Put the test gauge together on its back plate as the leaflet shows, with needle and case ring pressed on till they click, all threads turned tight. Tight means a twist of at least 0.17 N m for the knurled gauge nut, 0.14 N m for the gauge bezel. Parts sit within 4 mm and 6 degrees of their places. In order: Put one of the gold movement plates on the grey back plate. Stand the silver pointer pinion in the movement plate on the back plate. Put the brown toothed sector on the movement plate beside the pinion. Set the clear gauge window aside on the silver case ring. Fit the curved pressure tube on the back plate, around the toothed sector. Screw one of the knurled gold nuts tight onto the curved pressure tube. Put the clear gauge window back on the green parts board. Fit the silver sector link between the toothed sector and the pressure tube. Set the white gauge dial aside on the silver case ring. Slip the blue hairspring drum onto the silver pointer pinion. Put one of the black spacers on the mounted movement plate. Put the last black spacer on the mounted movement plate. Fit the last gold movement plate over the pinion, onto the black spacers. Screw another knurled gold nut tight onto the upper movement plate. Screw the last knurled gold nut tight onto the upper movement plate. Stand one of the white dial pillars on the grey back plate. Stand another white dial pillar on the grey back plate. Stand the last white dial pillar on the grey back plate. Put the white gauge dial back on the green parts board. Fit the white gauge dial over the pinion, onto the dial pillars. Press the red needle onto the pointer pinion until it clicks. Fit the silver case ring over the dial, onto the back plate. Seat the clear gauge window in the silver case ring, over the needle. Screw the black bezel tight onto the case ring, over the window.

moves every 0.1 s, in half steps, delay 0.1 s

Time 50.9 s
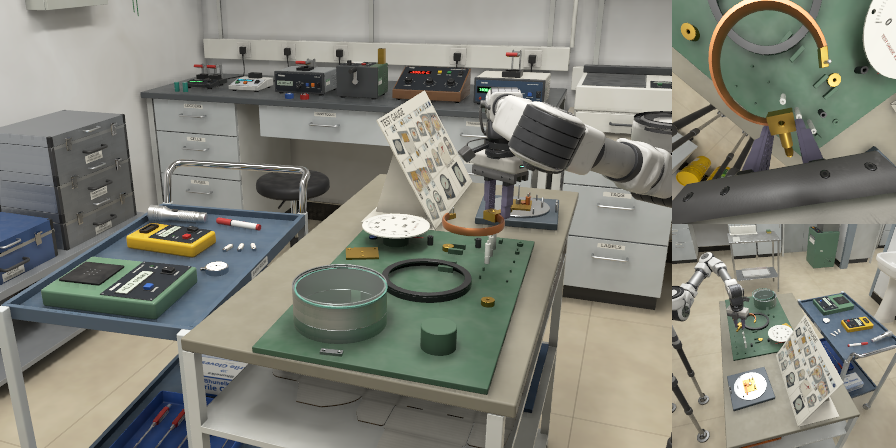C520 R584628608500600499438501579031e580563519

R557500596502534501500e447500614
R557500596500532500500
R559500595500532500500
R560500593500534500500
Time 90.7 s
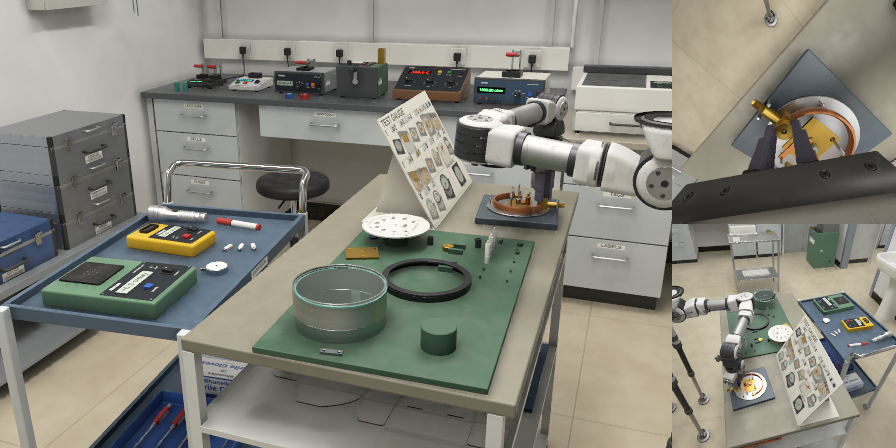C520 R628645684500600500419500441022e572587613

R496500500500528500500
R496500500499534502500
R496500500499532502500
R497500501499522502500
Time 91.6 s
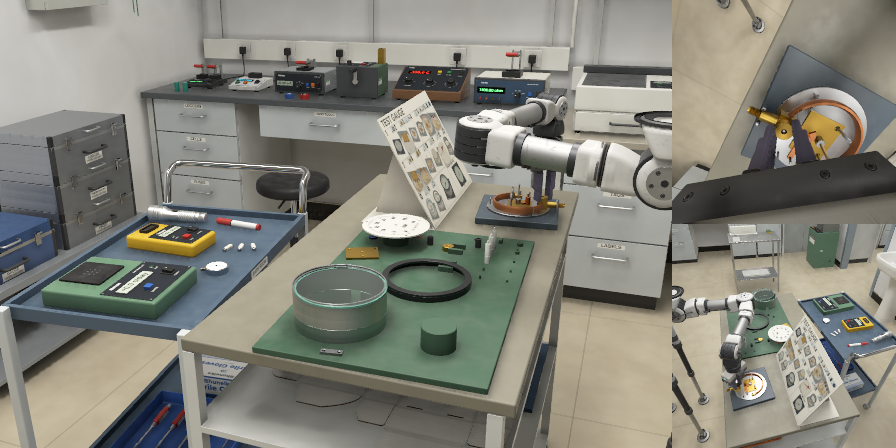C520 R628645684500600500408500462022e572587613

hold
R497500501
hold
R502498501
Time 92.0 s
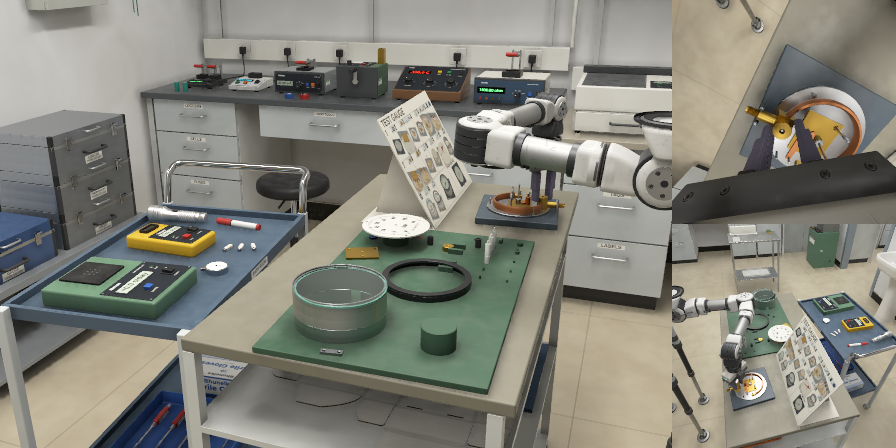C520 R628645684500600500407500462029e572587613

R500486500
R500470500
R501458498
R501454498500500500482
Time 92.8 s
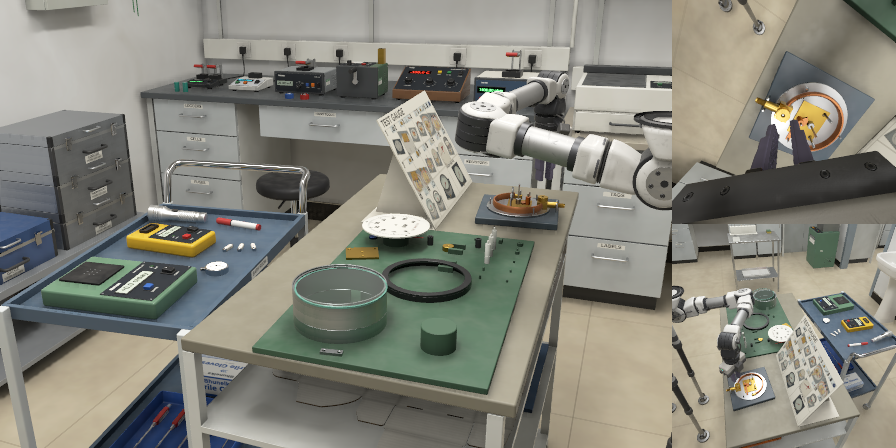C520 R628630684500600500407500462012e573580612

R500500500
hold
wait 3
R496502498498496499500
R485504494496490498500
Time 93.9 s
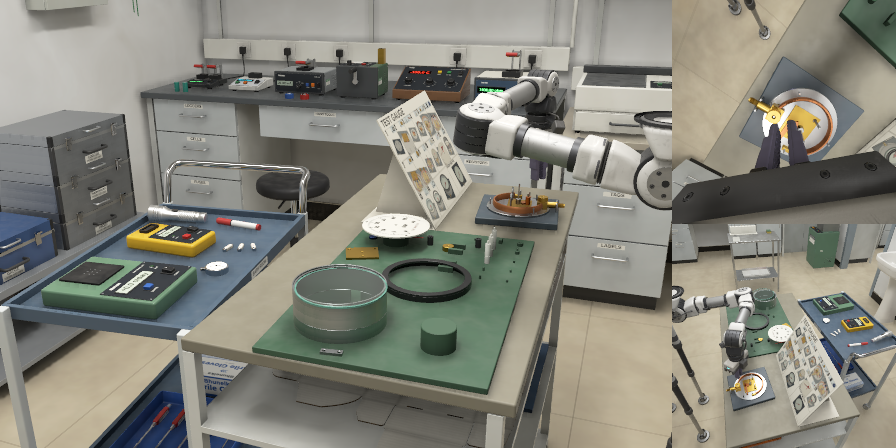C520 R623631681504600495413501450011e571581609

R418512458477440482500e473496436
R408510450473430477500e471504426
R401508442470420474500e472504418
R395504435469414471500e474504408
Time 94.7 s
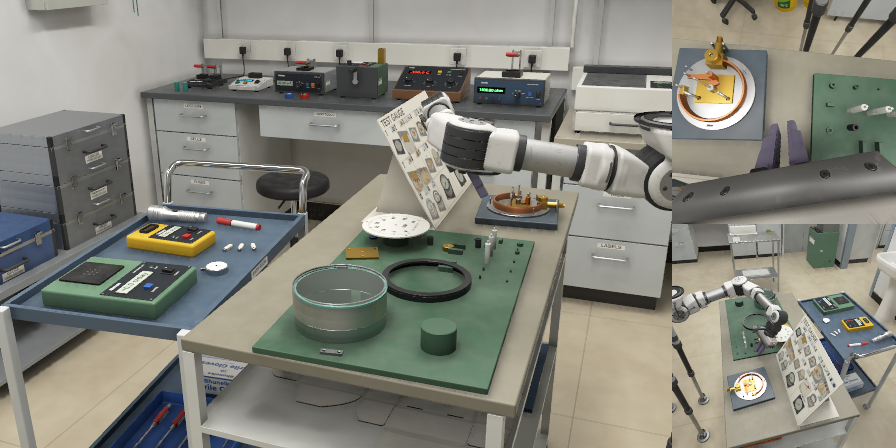C520 R583634658552584487502484401011e561581576

R368476398468394454500e508502375
R366470386471394451500e518500371
R363466374475394448500e527502372
R362464360480396446500e533504377
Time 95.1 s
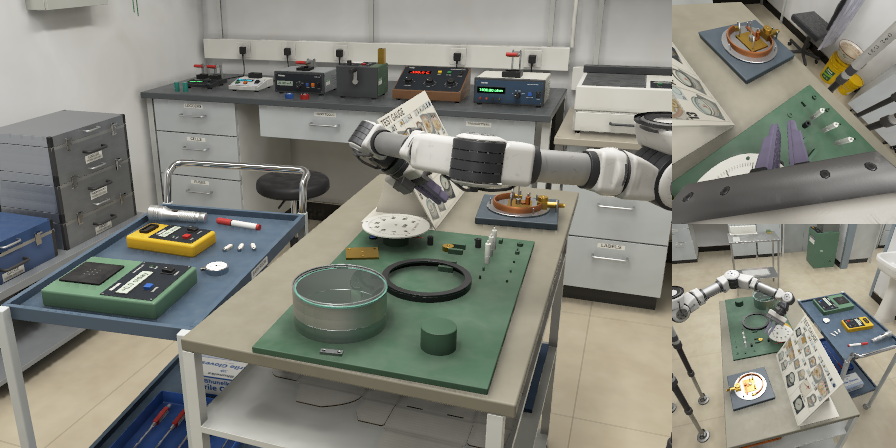C520 R556629637575563521558453434011e562581550

R364462346485400444500e544504382
R373460330491404444500e551504385
R384458318498410445500e558500394
R397458308503416447500e563504403
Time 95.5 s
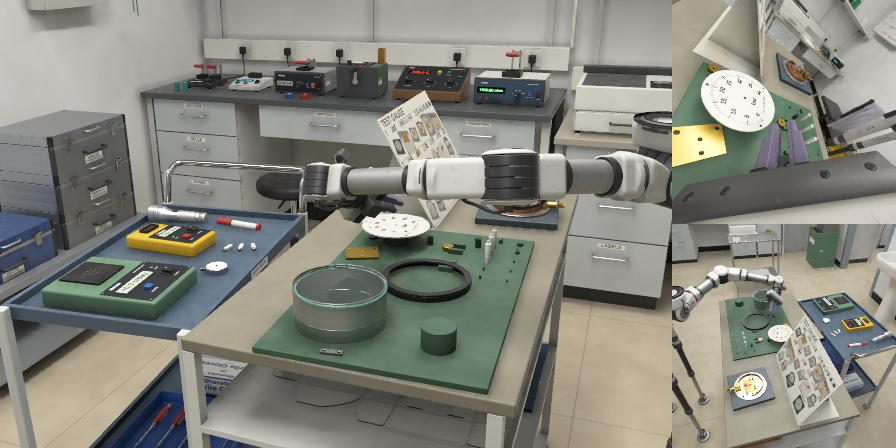C520 R528621605562539568561422488011e571582525

R413458302507422453500e564504412
R433458301512428457500e568504418
R452460308516436463500e565502430
R467462318516444468500e559502443
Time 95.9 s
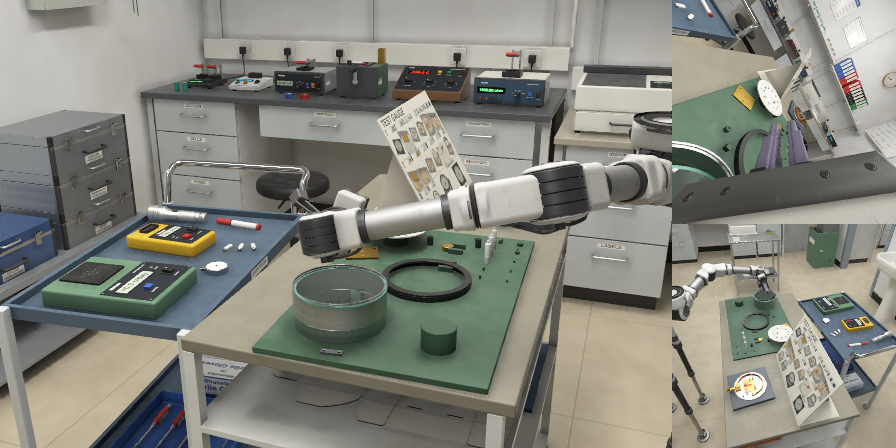C520 R511614570529521593534406511011e584582506

R482466334516450472500e554500449
R493472353517458477500e552500459
R501474376516466483500e542500468
R504480404512474488500
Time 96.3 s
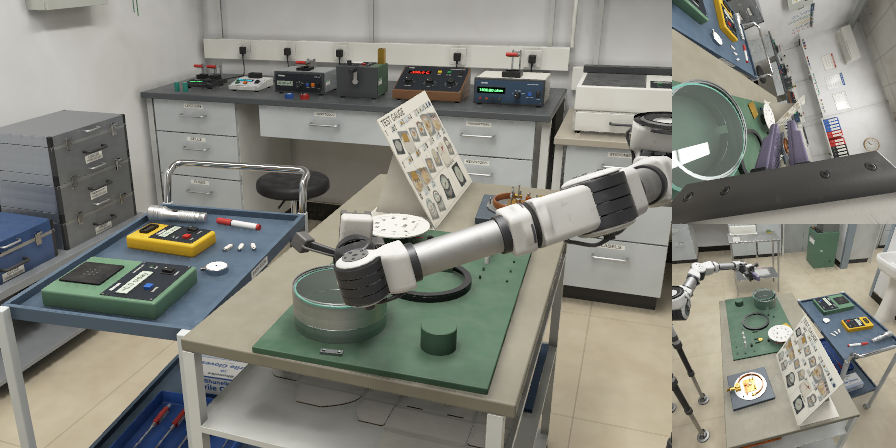C520 R505605529490506599505400506011e596582496

R505486433508482492500
R503492462504490495500
hold
hold
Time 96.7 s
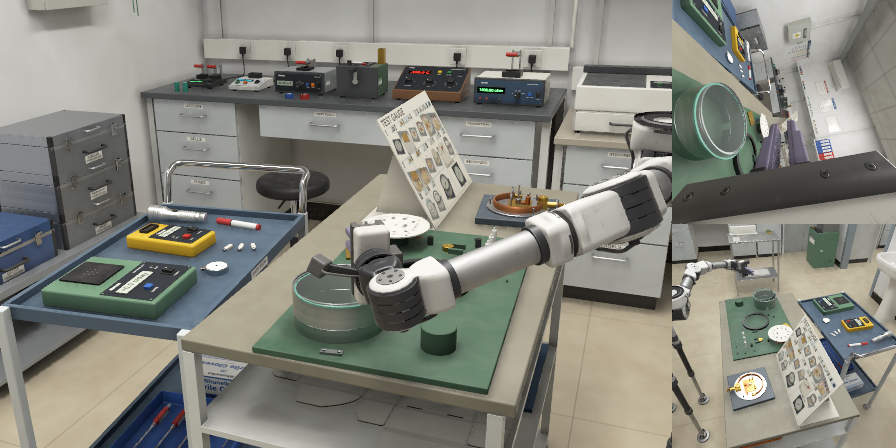C520 R506602514476501597498400500011e602583492

hold
R500524500
R500552500
R498578499
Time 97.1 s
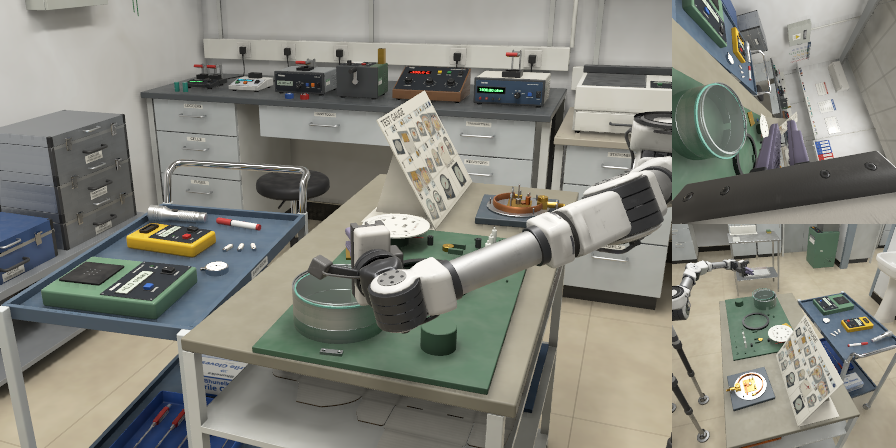C520 R506603513476501597498400500011e602584492

R498592499e483548508
R500600500
R500598500
R500584500
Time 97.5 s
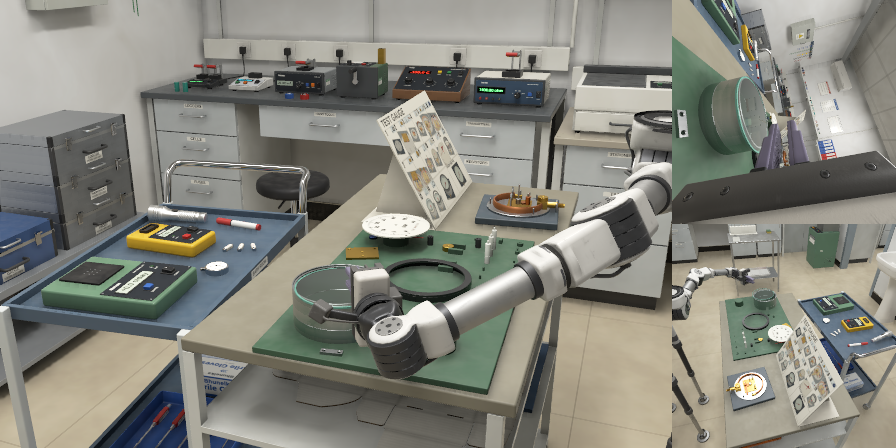C520 R506619513476501597498400500011e599594493

R500562500
R500532500
R500512500
hold
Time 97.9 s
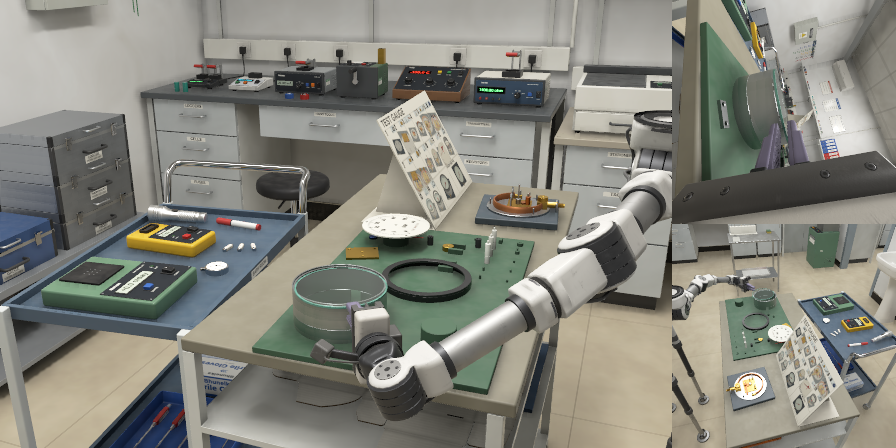C520 R506635513476500597498400500011e596604495

hold
hold
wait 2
R497500518
R494500534500502500500
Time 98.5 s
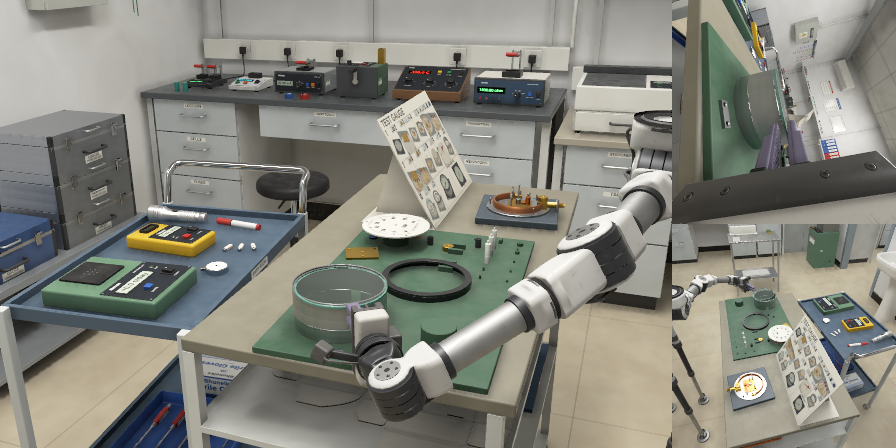C520 R506635514476501597498400500011e596604496

R494500534
R495500522
R498500510
hold
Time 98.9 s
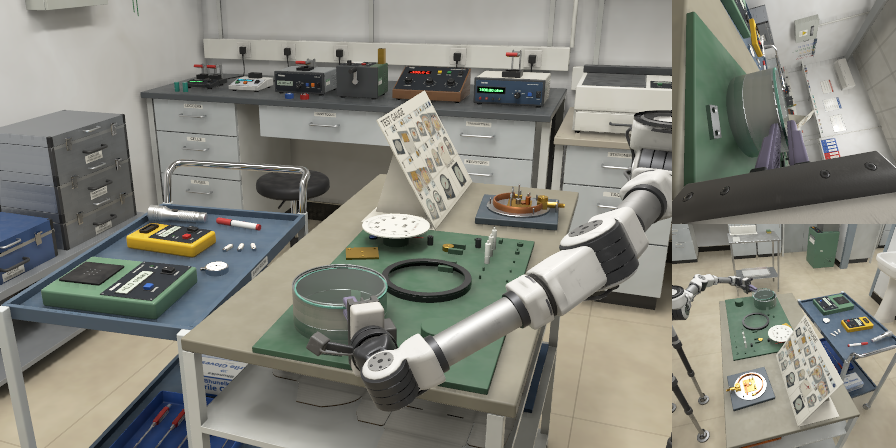C520 R505635520477501597498400500011e596602495

hold
R500500500500500500489
hold
hold
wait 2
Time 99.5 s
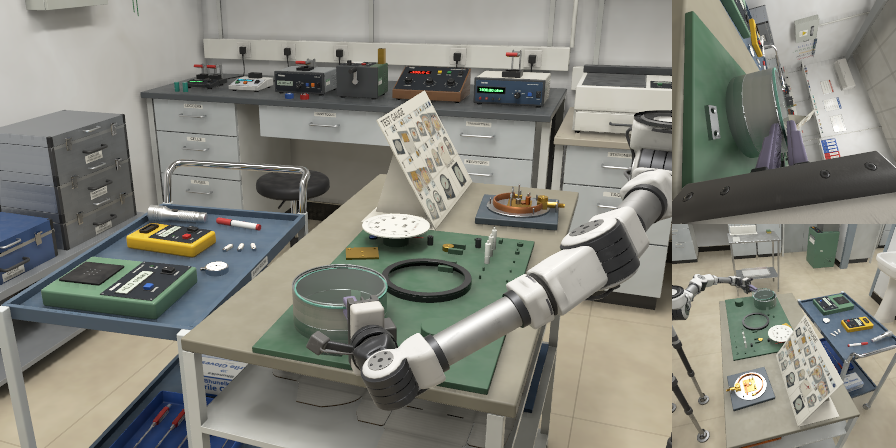C520 R505635520477501597498400500003e597602495

hold
R500498500
R500484500e499484497
R502466501e506474492
R513450495e520460483
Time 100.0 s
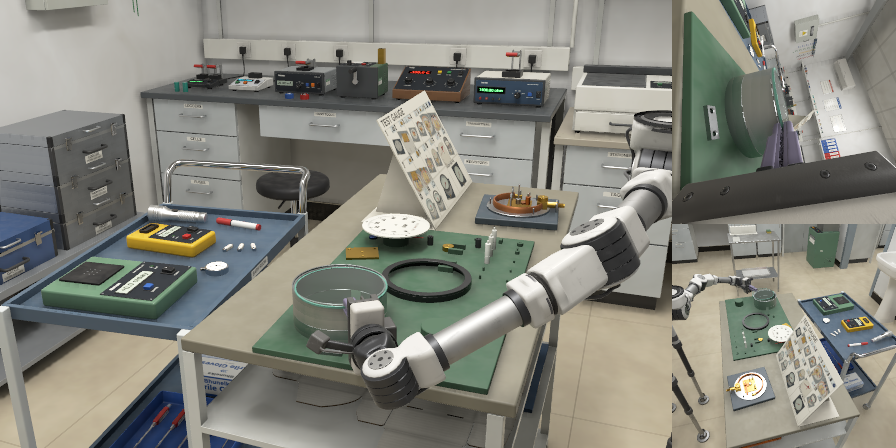C520 R505634520477501597498400500002e597601494

R530446485502500501500e535458474
R558464471502502501500e551462467
R581484458500506500500
R595500451500508500500
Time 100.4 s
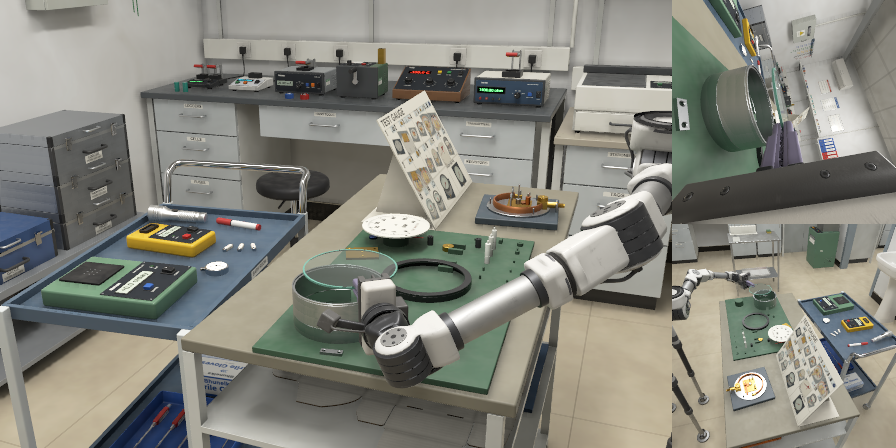C520 R511624517477500597498400500002e604592490

R595498451
R595502451502506501500e561484474
R592504452500508500500e560494478
R578516460500508500500e555516482
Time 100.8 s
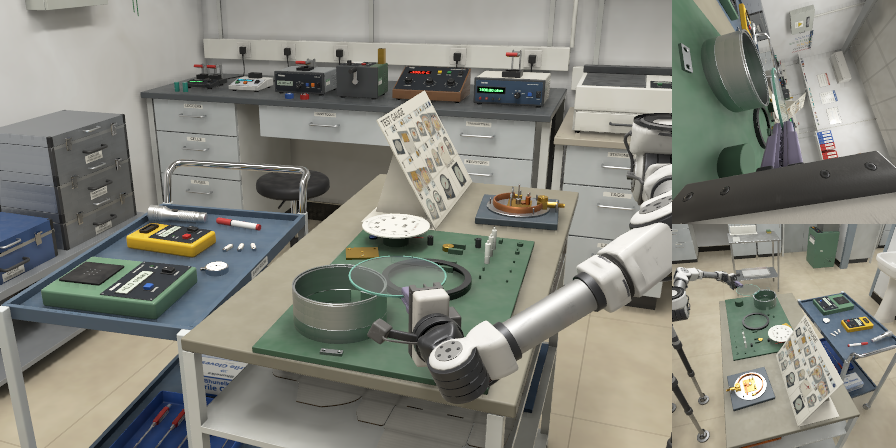C520 R531624507481500598498400500002e618589483

R562530468
R536536481
R517534492500502500500
R504524500
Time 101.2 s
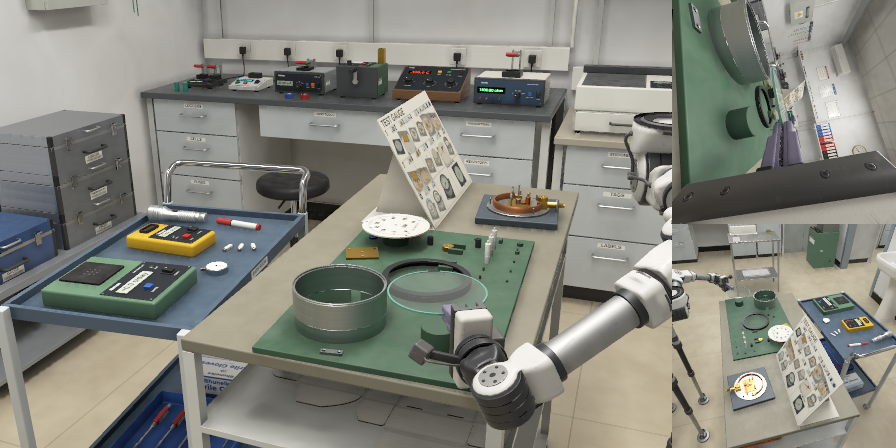C520 R544629500484500599498400500002e627592480

R500510500
hold
hold
hold
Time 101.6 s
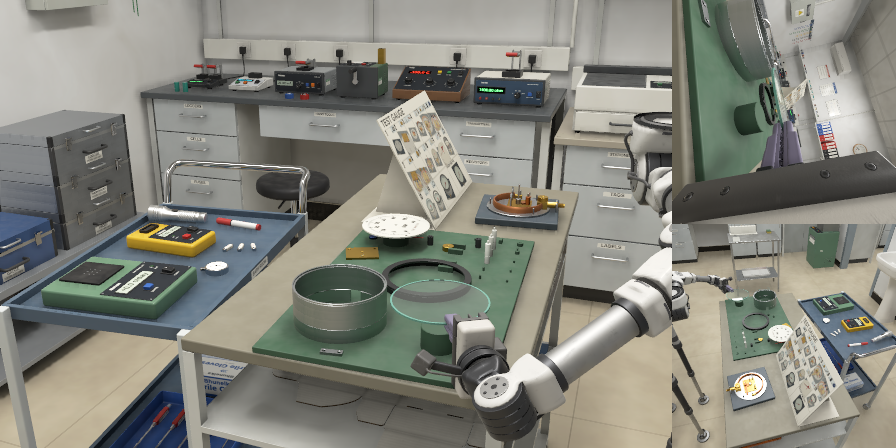C520 R544632500485500599498400500002e626594480

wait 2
R500504500494500499500
R499510502486500498500
R501514503480500496500
R501516503476500496500
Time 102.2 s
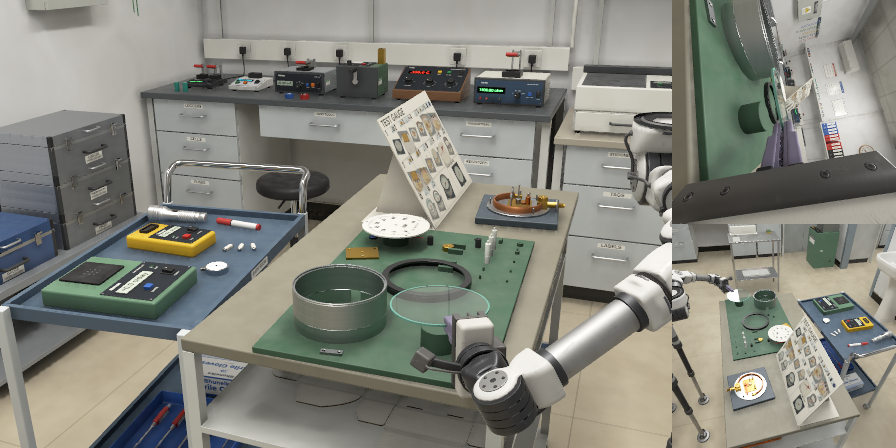C520 R544633500485505599498400505002e626592480

R499512502476500496500
R499510502482500497500
R500514500
R500516500498500499513
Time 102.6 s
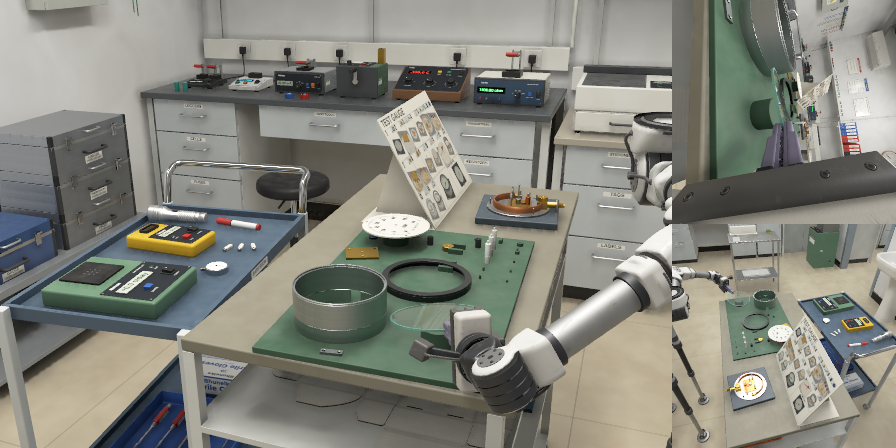C520 R544636501485522596495403522002e627586480

hold
hold
hold
hold
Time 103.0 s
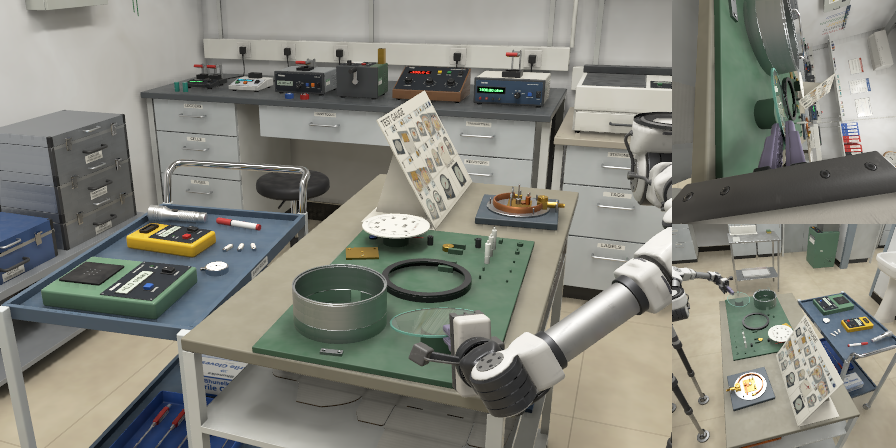C520 R544638501485522596494403522013e627587480

hold
R500502500
R501510498
R502518496e493506501
R502522496
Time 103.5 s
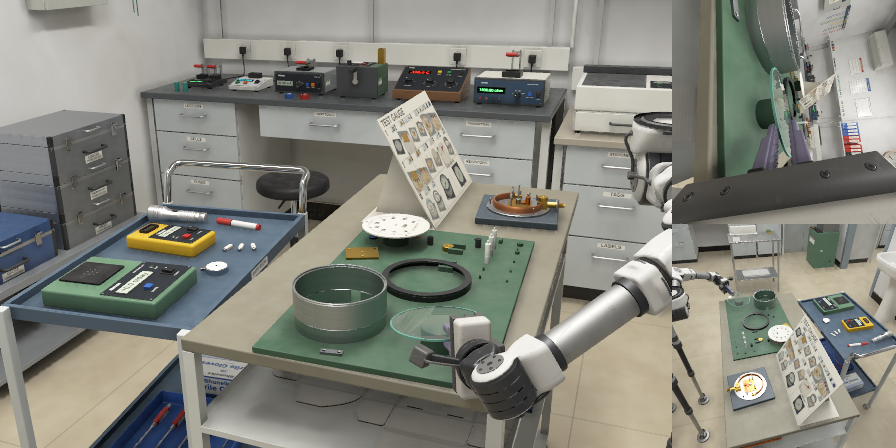C520 R544639501485522596494403522015e627588480

R499522497
R501520498
R501514498
hold
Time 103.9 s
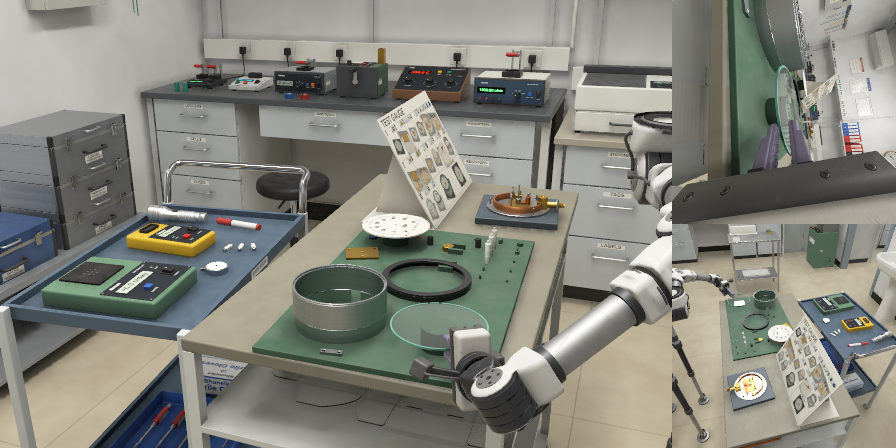C520 R544644500486522596494403522015e625590480

R500502500
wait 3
R499500497
R502494479
R507482464
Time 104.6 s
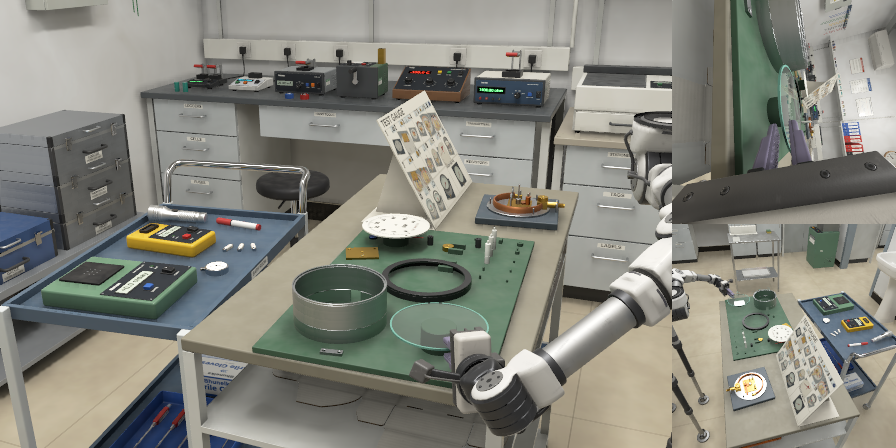C520 R544644500485522596494403522015e625591480

R503454467497500501500
R494428484493502501509
R466432509472504503500e486422513
R437456530450506505500e475410524
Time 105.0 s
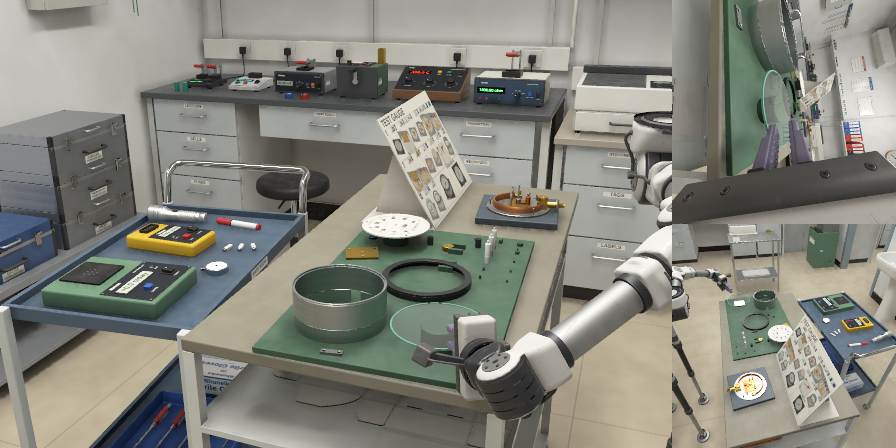C520 R544634494486526595495403526015e625587481

R417480541434508507500e461414531
R411498540427510508500e455430535
R409504539423514506500e442438543
R407504539423516502500e433452550
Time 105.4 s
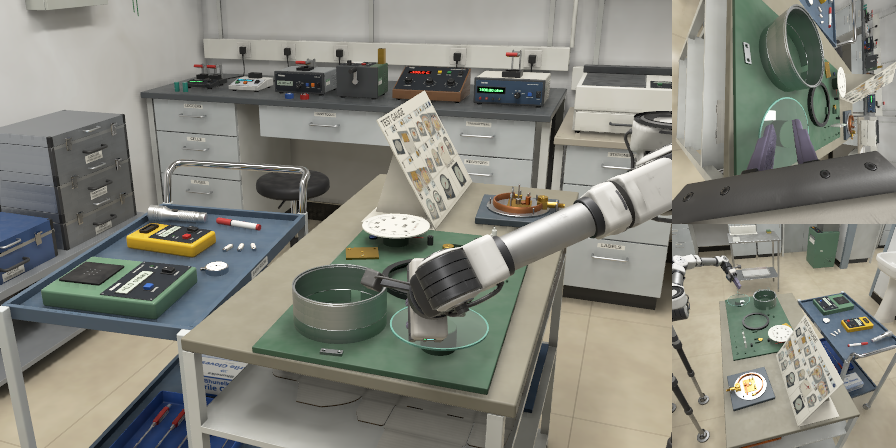C520 R527630502490567574503426567024e617570486

R408500537424518500500e422464556
R407500534425518498500e416478564
R410504533425518496500e406492573
R415512531430518496500e405502579
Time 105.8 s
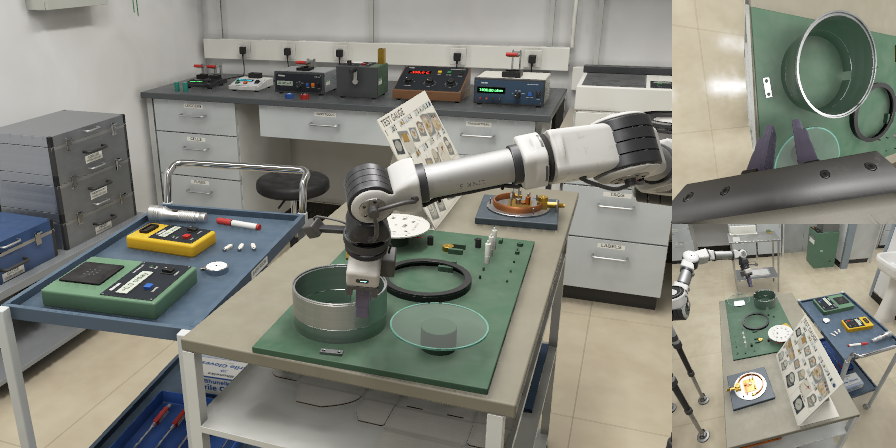C520 R508630509497595530514470595024e601563498

R439528522451514497500
R470542509473506497500
R492534499
hold
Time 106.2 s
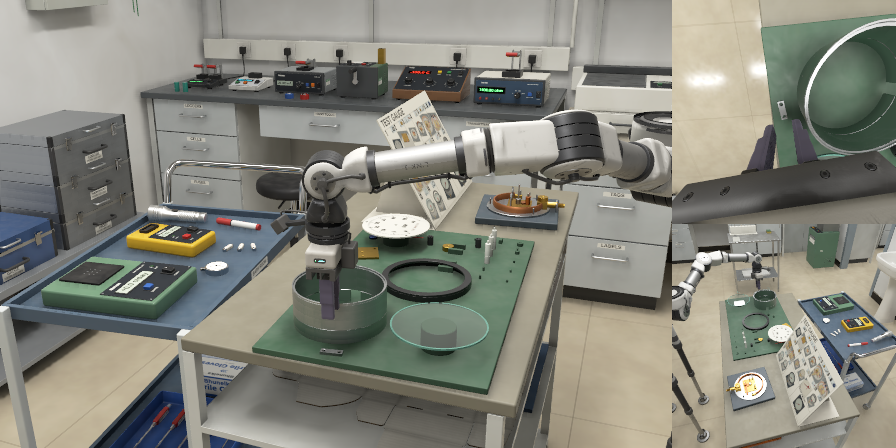C520 R497636513501600501521499598024e587564510

hold
hold
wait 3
R500518500
R498536499498502499500
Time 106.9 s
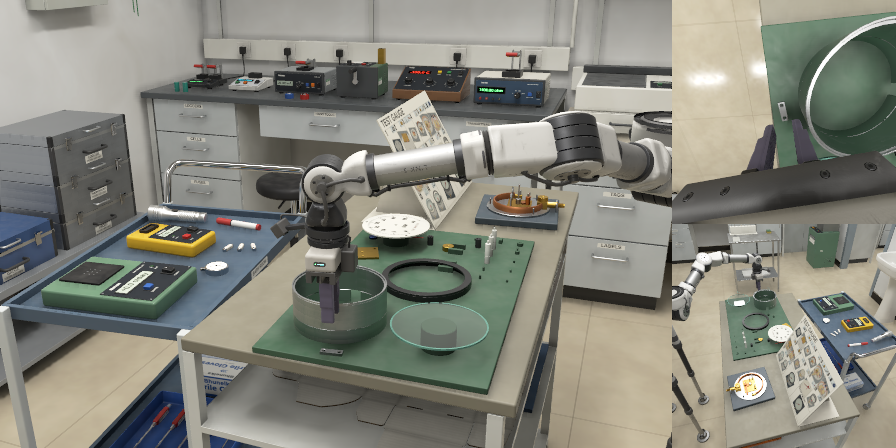C520 R497637513501600500521499598024e586565510

R499548497
R498546499499500502500
R499546497
R499542497
